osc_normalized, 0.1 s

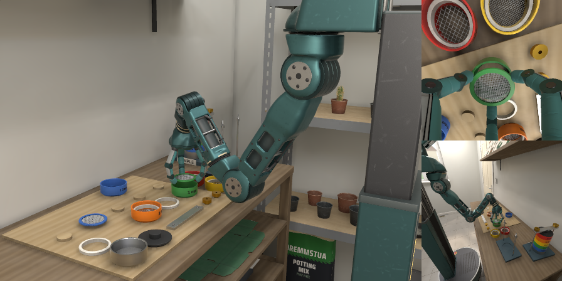R 480 -122 67, 0 0 -100, -69 73 1, 67, tips 0 -41 152, 36 21 152, -37 21 152. Base. Camera -184 979 509, 45 -86 -25, -88 -47 2

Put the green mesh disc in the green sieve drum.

[-0.001, 0.001, -0.023, 0.000, 0.000, 0.000, 0.30, 0.000, 0.000, 0.000, 0.000, 0.000, 0.000, 0.000, 0.000, 0.000, 0.000, 0.000, 0.000]
